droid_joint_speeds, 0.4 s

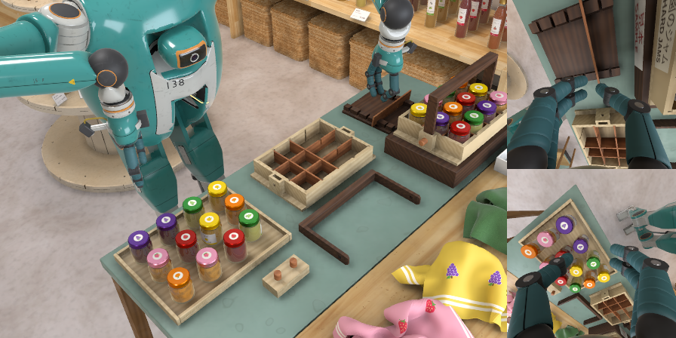R joints 87 92 -67 128 102 -85 -93, 358 -292 995, 1 1 -100, -86 50 0, 54, tips 0 -36 145, 12 35 146, -12 35 146. L joints 78 75 -71 91 -85 87 18, 470 362 899, -13 3 -99, 96 -26 -13, 11, tips 0 15 145, 12 -14 147, -12 -14 146. Torso joints 468. Base. Camera 1193 -651 1711, -60 47 -65, 67 74 -8

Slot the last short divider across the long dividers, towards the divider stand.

[0.00, 0.00, 0.00, 0.00, 0.00, 0.00, 0.00, 0.57, 0.000, 0.000, 0.000, 0.000, 0.000, 0.000, 0.000, 0.000, 0.000, -0.02, 0.13, -0.07, -0.28, 0.15, -0.03, 0.19, 0.91, 0.000, 0.000, 0.000, 0.000, 0.000, 0.000, 0.000, 0.000, 0.000, 0.000, 0.000, 0.000, 0.000]
